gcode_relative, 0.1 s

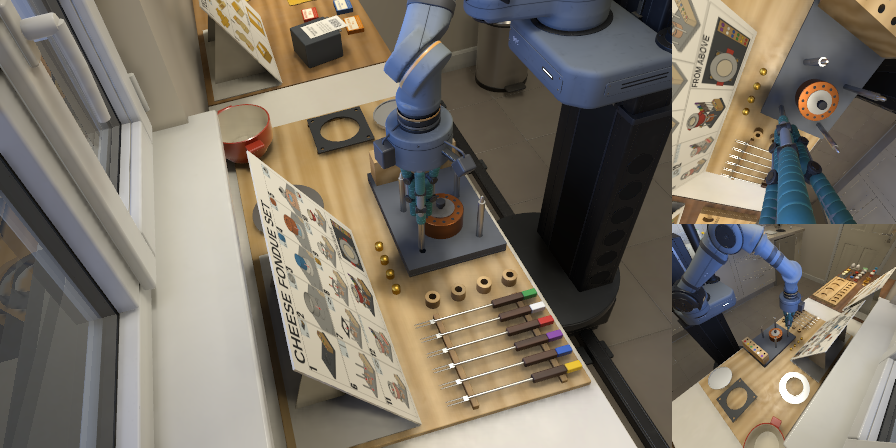R 475 282 940, 0 0 -100, -34 -94 0, 10. Base. Camera 694 929 1662, -7 -68 -73, -96 24 -13

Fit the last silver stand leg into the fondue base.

G91 G1 X-0.4 Y0.5 Z-2.0 A0.0 B0.0 C0.0 S0.4
